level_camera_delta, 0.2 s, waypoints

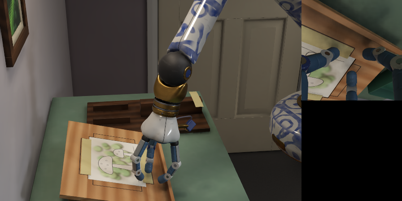R -4 614 894, -22 96 -17, 14 -15 -98, 41, tips 0 -30 147, 24 14 147, -24 14 146. Camera 1472, 0 43 90, 100 1 0

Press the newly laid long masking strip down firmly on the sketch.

R500508482500500500499t500502499i500500500m500500500
